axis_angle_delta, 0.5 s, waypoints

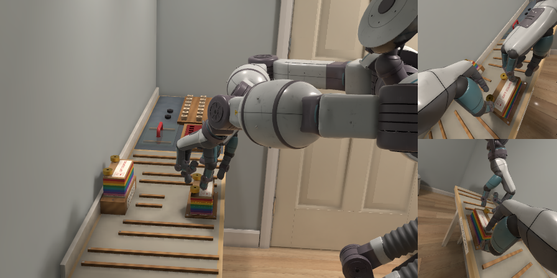R 643 118 68, 13 25 -96, 56 79 28, 17, tips 22 32 153, 23 84 155, 9 54 93. L 692 230 96, -1 -4 -100, -82 57 -1, 17, tips 22 -32 153, 23 -84 155, 9 -54 93. Base. Camera 616 1489 681, 3 -94 -35, -100 -5 4

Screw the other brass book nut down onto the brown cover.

right position: 0.0 0.0 -0.5; rotation: -0.77 0.63 -0.08 0.7; gripper: 1.6; thumb: 0.0 0.0 0.0; index: 0.0 -0.1 0.0; middle: 0.0 0.0 0.0
left position: 0.2 0.2 -0.9; rotation: -0.28 0.96 -0.09 0.1; gripper: 1.4; thumb: 0.0 -0.1 0.0; index: 0.0 0.2 0.0; middle: -0.1 0.0 -0.1
base: 0.0 0.0 0.0
